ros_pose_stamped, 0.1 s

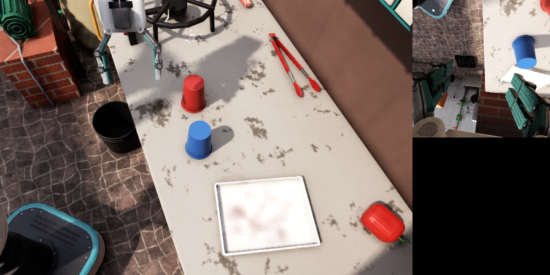R 487 -371 238, -48 -29 -83, 52 -86 0, 98. Camera 132 -673 770, 46 15 -88, 40 -92 5
pose: {position: {x: 0.4870, y: -0.3710, z: 0.2379}, orientation: {x: 0.921, y: 0.256, z: -0.281, w: 0.079}}
gripper: {position: 0.0978}

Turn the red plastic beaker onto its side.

pose: {position: {x: 0.5313, y: -0.3716, z: 0.2142}, orientation: {x: 0.896, y: 0.292, z: -0.317, w: 0.105}}
